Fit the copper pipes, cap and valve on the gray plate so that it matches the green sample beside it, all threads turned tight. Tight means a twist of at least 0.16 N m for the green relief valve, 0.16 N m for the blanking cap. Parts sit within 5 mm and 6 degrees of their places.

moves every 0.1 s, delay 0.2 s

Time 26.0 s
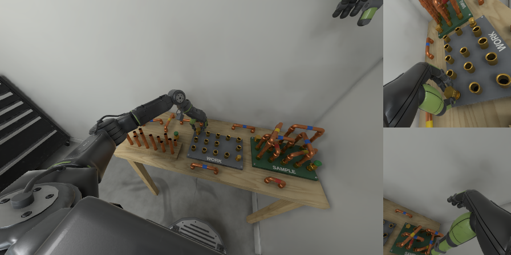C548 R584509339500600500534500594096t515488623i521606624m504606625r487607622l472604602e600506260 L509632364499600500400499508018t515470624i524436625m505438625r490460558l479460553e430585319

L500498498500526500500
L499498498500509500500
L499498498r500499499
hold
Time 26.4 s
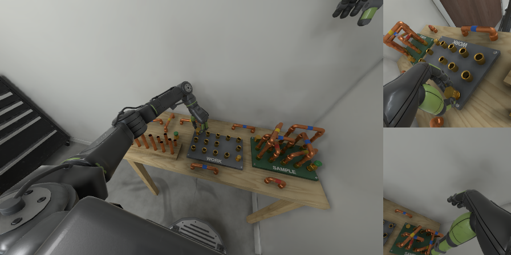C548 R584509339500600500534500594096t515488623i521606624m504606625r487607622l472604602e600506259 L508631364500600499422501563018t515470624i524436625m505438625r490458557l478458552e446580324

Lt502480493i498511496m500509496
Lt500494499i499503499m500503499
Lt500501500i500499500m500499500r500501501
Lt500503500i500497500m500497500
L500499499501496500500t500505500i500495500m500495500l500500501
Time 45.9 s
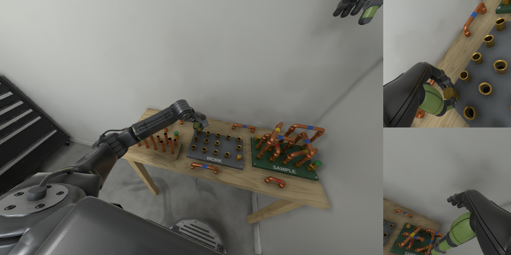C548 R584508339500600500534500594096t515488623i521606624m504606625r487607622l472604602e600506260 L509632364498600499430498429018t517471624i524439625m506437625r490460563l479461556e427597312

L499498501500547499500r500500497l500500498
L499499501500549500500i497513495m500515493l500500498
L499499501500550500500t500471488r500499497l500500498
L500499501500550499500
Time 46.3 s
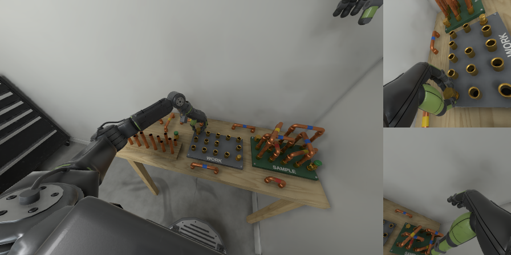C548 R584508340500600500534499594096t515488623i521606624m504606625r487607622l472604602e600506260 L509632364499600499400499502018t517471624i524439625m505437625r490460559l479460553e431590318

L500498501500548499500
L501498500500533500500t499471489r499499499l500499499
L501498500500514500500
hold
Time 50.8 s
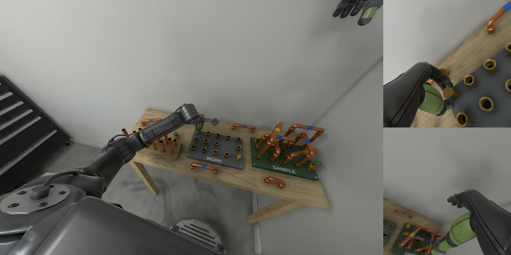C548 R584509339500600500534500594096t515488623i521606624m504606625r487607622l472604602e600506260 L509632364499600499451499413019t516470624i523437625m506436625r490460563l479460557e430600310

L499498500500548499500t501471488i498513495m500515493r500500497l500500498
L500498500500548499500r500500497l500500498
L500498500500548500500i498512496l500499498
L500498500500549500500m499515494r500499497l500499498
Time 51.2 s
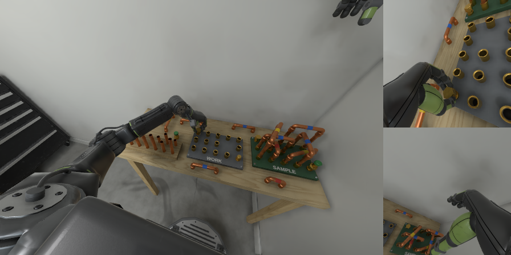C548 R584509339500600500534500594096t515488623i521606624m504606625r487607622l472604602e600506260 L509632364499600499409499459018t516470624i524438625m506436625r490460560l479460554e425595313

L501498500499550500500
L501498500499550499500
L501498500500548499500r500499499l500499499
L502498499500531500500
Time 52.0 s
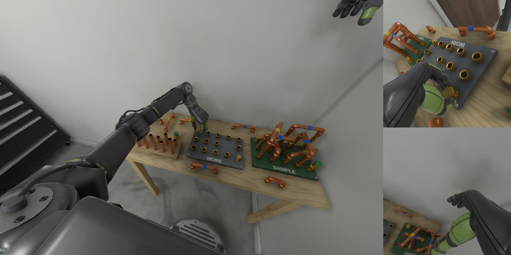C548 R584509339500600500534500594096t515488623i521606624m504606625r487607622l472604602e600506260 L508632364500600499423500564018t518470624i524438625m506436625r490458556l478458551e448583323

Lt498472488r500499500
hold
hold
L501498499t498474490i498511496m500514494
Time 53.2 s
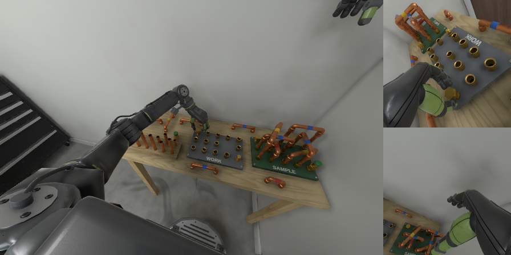C548 R584509339500600500534500594096t515488623i521606624m504606625r487607622l472604602e600506260 L509632364499600499404499529032t517477624i524430625m506430625r490458557l478459552e439587320

L501499498500453499500l501501504
L501500498500452499500r500501505e493517486
L501500499500451500500r500500502l500500502
L500499499500451500500r500500502l500500501
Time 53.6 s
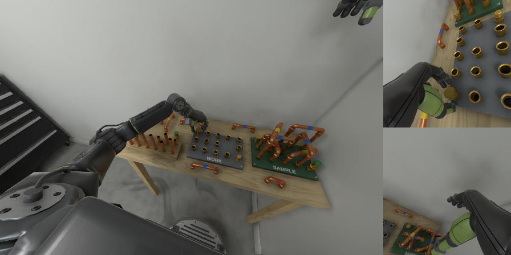C548 R584509339500600500534500594096t515488623i521606624m504606625r487607622l472604602e600506260 L509632364499600500409499458037t516479624i524428625m506427625r490460564l479461558e426593314

L500498499500451500500
L500499499500450500500
L500500499500452501500
L500500499500469501500
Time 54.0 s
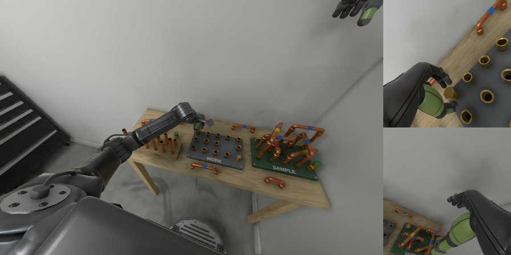C548 R584509339500600500534500594096t515488623i521606624m504606625r487607622l472604602e600506260 L509632364500600499462499408036t516479624i524428625m506427625r490460566l479461559e430601310

L500499499500488501500
hold
hold
hold
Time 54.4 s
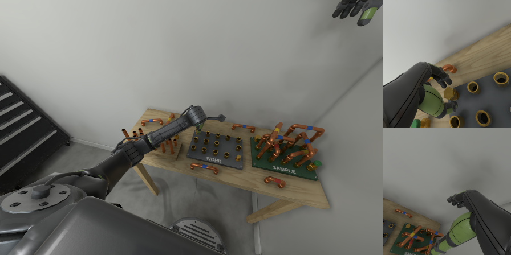C548 R584509339500600500534500594096t515488623i521606624m504606625r487607622l472604602e600506260 L509632364500600500498500400036t516479624i524428625m506427625r490460566l479461559e440605309

hold
Lt499495500i500504500m500505500
hold
Lt500495500i500504500m500505500
Lt500496500i500504500m500505500
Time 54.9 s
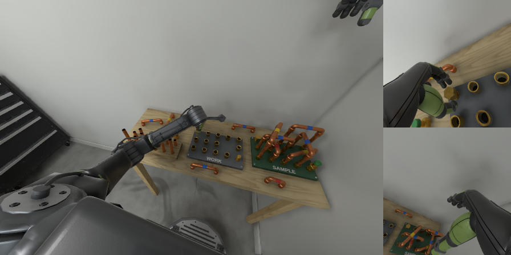C548 R584509339500600500534500594096t515488623i521606624m504606625r487607622l472604602e600506260 L509632364499600499498499400034t515478624i524429625m506429625r490460566l479461559e441605309

Lt500496500i500504500m500505500
Lt500496500i500504500m500505500
Lt500501500i500504500m500500499
L499500499500503500500i500502500m500500499
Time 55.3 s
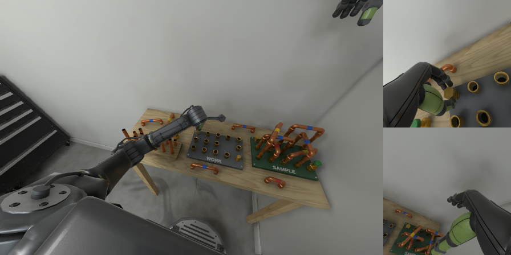C548 R584509339500600500534500594096t515488623i521606624m504606625r487607622l472604602e600506260 L509632364499600499498499400023t515472625i524434625m506435626r490460566l479461559e441605309

L499500499500521500500t501487497i499504499m500507498r500500499l500500499
L499499499500540500500t502476492i498509497m499512496r500500497l500500497
L499499499500548500500t502475491i498510496m499513495l501500497
L499499500500549500500t501474490i498511496m499514494r500500497
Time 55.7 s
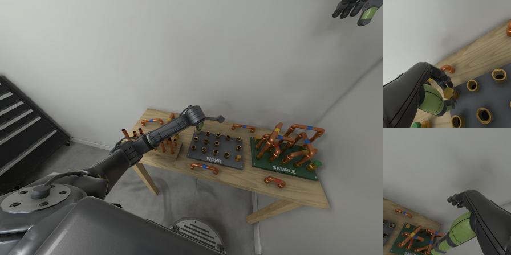C548 R584509339500600500534500594096t515488623i521606624m504606625r487607622l472604602e600506260 L509632364499600499485499401021t516472625i524436625m506435625r490460566l479461559e437604309

L499498500500548499500t501472489i498513495m500515493r500500497l501499498
L499498500500548499500t500471488m500516493r500500497l500500498
L500498500500548500500r500500497l500500498
L500498500500549500500r500500497l500500498
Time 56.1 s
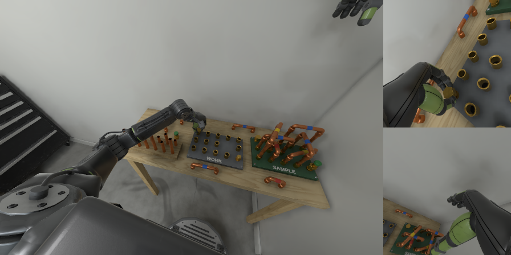C548 R584509339500600500534499594096t515488623i521606624m504606625r487607622l472604602e600506260 L509633364499600499423498436018t517470624i523437625m505436625r490460562l479460556e427598311

L500498500499550499500
L500498500499550499500t499471488r500499498l500499498
L501498500500550499500
L501498500500547500500
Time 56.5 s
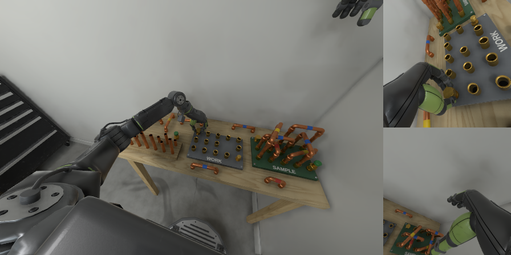C548 R584509339500600500534500594096t515488623i521606624m504606625r487607622l472604602e600507260 L509633364499600499400499504018t517470624i524438625m506436625r490460559l479460553e432591317

L501497499500531500500r500499499l500499499
L502497499500512500500
hold
Lt498471488i498512496r499499499
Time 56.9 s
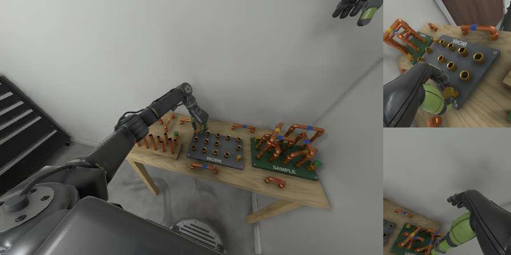C548 R584509339500600500534500594096t515488623i521606624m504606625r487607622l472604602e600506260 L508633364499600500421500562018t517470624i524438625m506437625r490459557l478459552e448584323

L500499499
hold
hold
hold
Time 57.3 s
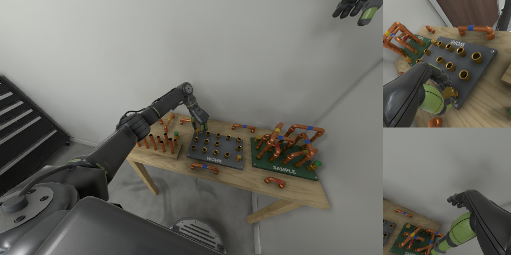C548 R584509339500600500534500594096t515488623i521606624m504606625r487607622l472604602e600506260 L508633364499600500423500563018t516470624i524438625m506436625r490458556l478458551e449584323

Lt498474490i498511497m500515494r500499499
L501498499t498488497i499505499m500507498
L502498499t500501500i500499500m499500500r500501500
L502498499t500502500i500498500m500498500r500501500
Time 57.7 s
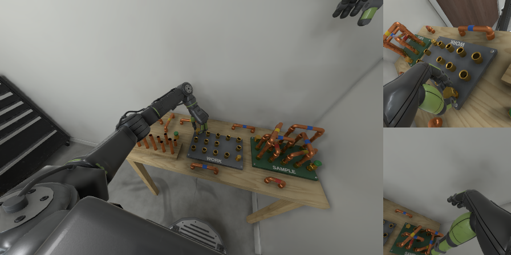C548 R584509339500600500534500594096t515488623i521606624m504606625r487607622l472604602e600506260 L508633364499600499423500563018t516470624i524437625m506436625r490457556l478458551e448584323

Lt500503500i500496500m500495500
Lt499507500i500491500m500492500r500500503l500501501
Lt498508500i500491500m500494500r500501504l501502505
Lt498505500i500496500r500501507l500501504
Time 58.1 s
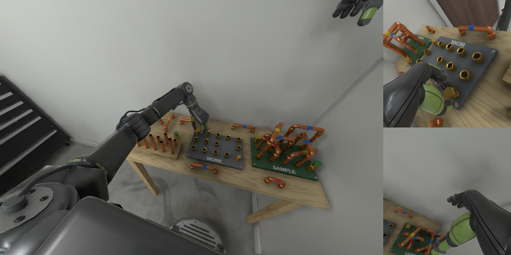C548 R584509339500600500534500594096t515488623i521606624m504606625r487607622l472604602e600506260 L509632364499600500423500563029t517475625i524432625m506431626r490458557l478459551e449583323

Lt499501500l500501503
Lr500500504l500500502
hold
L499499499500485500500r500500502l501500502
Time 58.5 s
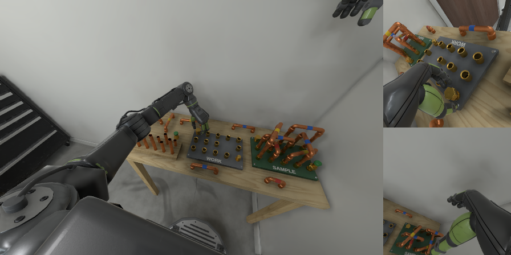C548 R584509339500600500534500594096t515488623i521606624m504606625r487607622l472604602e600506260 L509632364499600500423500563037t515480625i524428625m506428626r490460563l478460556e449583323

L499499499500465500500
L498499499500454500500l500500502
L499499499501451499500
L500499499501451499500
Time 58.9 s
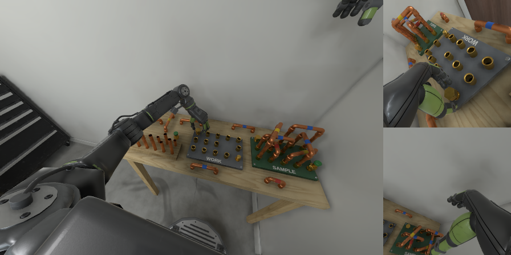C548 R584509339500600500534500594096t515488623i521606624m504606625r487607622l472604602e600506260 L509632364498600499406499534036t515479625i524428625m506428626r490460566l479460558e441587320

L500499498500453499500
L501499498500454499500l501501501
L501499499500453500500
L500499499500452500500
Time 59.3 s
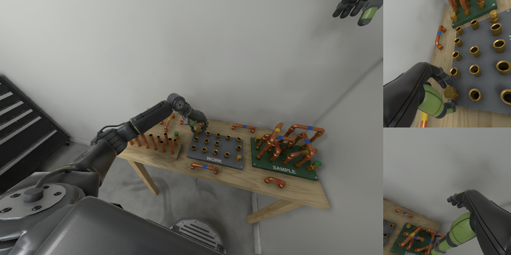C548 R584509339500600500534500594096t515488623i521606624m504606625r487607622l472604602e600506260 L509633364499600500407499463036t515479625i524428625m506428626r490460566l478460559e427594314

L500499499500452500500
L500499499500451500500
L500499499500450500500
L500499499500461500500
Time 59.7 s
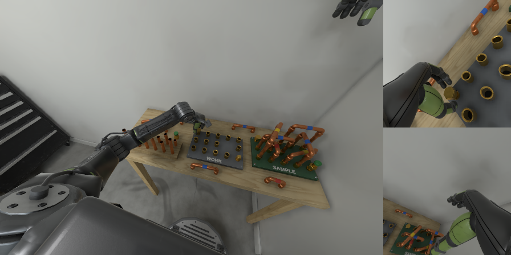C548 R584509339500600500534500594096t515488623i521606624m504606625r487607622l472604602e600506260 L509633364500600499463499407036t515479625i524428625m506428626r490460566l479461560e432601310

L500499499500481501500
hold
hold
L499499499500500500500
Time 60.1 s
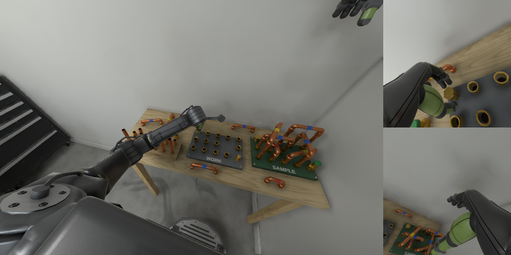C548 R584509339500600500534500594096t515488623i521606624m504606625r487607622l472604602e600506260 L509632364500600500498500400036t515479625i524428625m506428626r490460566l479461560e439604310

hold
Lt500494500i500504500m501505500
hold
L500499499t500495500i500504500m500505500
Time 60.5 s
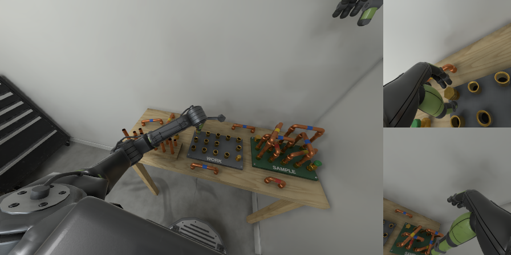C548 R584509339500600500534500594096t515488623i521606624m504606625r487607622l472604602e600506260 L509632364500600500498500400036t515479625i524428625m506428626r490460566l479461560e440604310

Lt500495500i500504500m500506500
Lt500495500i500504500m500506500
Lt499500500i500504500m500506500
Li500504500m500500499
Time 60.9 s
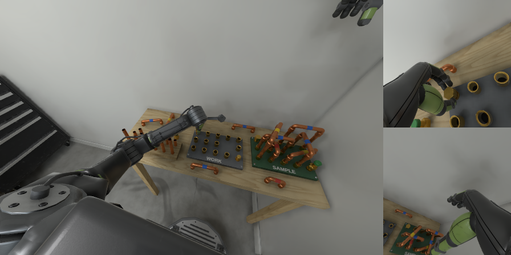C548 R584509339500600500534500594096t515488623i521606624m504606625r487607622l472604602e600506260 L509632364500600499498499400023t515472625i524434625m507435626r490460566l479461560e440604310

Lt500493498i499502499m500505498
L500499498500512500500t502480494i499506498m499510496r500500498l500499498
L499499498500534500500t502474492i498509497m499513495r500500497l501500497e472490503
L499499499500549500500t502477492l501500497
L499499500500553500500t501476492i499509497m500514494r500500497l501500497
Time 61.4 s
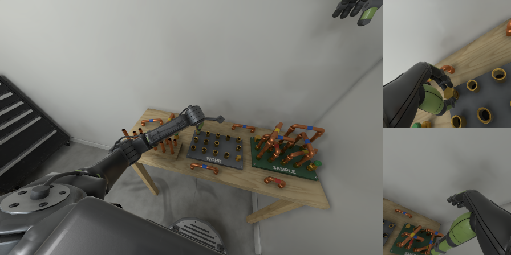C548 R584509339500600500534500594096t515488623i521606624m504606625r487607622l472604602e600506260 L509632364499600499484499401019t516471624i524437625m506436626r490460565l479461559e438604310

L499499500500545499500t500474490i499511496m500515493r500500497
L500498500500532499500t500471489i498512496m499516493l500500498
L500498500500523500500t500470488i498512496m499517493r500500497l500500498
L500498500500520500500l500500498
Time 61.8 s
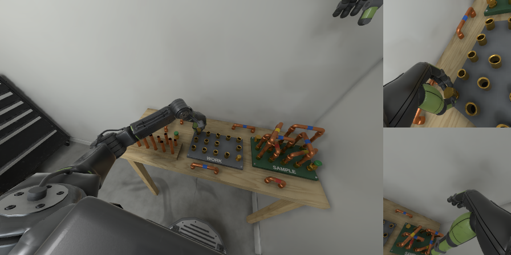C548 R584509339500600500534500594096t515488623i521606624m504606625r487607622l472604602e600506260 L509632364499600499424499435018t517470624i524438624m506437625r490460561l479461555e426597311

L500498500500520500500t500469487m500516493r500499497l500499498
L500499500500520499500
L500499500500520499500
L500498500500519500500t497470487r500499499l500499499
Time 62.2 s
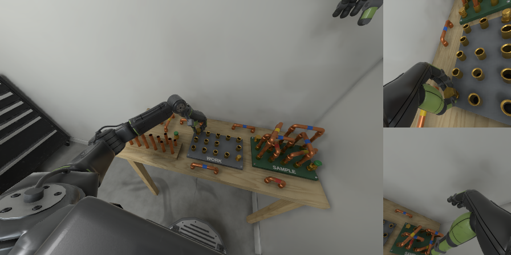C548 R584509339500600500534500594096t515488623i521606624m504606625r487607622l472604602e600506260 L509632364499600499407499462017t518470624i524438624m506437626r490459558l479460553e425594313

L501498499500519500500
L501498499500520500500
L501498499500521500500t494470488m500515493r499499499l500499499
L501498499500520500500
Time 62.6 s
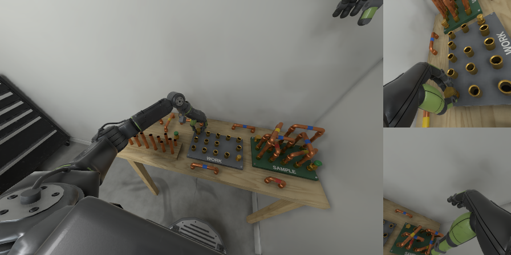C548 R584509339500600500534500594096t515488623i521606624m504606625r487607622l472604602e600506260 L509632364500600500400500490017t521469624i524437625m506438626r490458557l478459552e428592315

L500499499500496500500t491470488r500499499
hold
hold
hold
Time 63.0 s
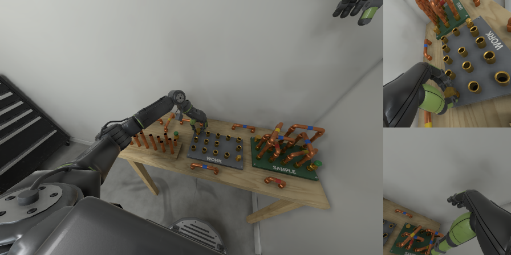C548 R584509339500600500534500594096t515488623i521606624m504606625r487607622l472604602e600506260 L509632364500600499400500499017t520470624i524437625m506438626r490457556l478458551e431591317

Lt491470487
L500499499500501500500
L501498499500505500500
L502498499500508500500
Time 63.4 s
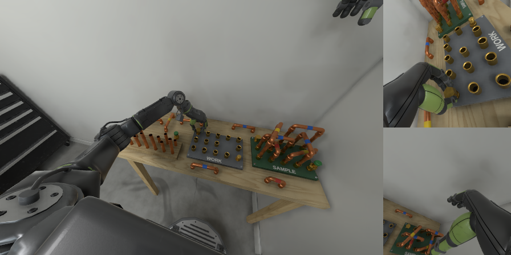C548 R584509339500600500534500594096t515488623i521606624m504606625r487607622l472604602e600506260 L509632364500600499400500498017t519470624i524437625m506438626r490457556l478458551e430591316

L502498499500509500500
L500499499500500500500t490470487
hold
hold
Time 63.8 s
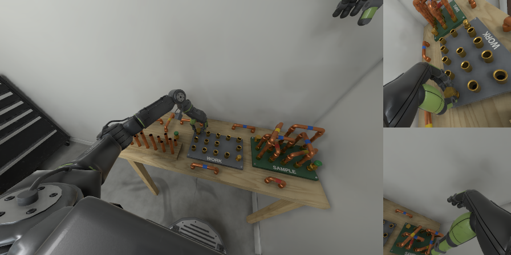C548 R584509339500600500534500594096t515488623i521606624m504606625r487607622l472604602e600506260 L509632364500600499400500507017t520470624i524437625m506438626r490457556l478458551e432591317

Lt489470487
hold
Lt494473489i498511497m500514494
Lt494487496i499505498m500506497
Lt500501500i500499500m500499500
Lt500503500i500497500m500497500
Lt499504500i500496500m500496500
L499491499t497509500i500490500m500489500r500502502l500501501
